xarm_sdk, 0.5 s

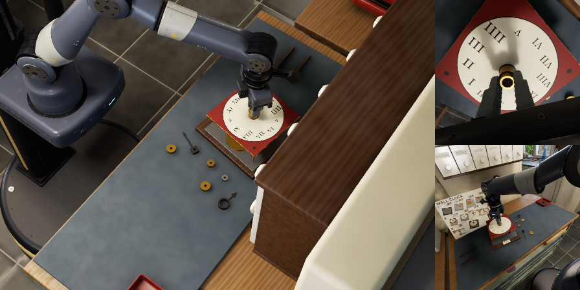R 563 211 136, 0 0 -100, 78 -62 0, 19. Base. Camera 991 -561 1478, -28 41 -87, 81 59 1
arm.set_servo_cartesian([563.3, 211.1, 136.2, -180.0, -0.1, 51.4])
arm.set_gripper_position(149)
base.move(0.0, 0.0, 0.0)

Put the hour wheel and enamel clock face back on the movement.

arm.set_servo_cartesian([563.8, 210.6, 125.1, -180.0, -0.2, 51.4])
arm.set_gripper_position(73)
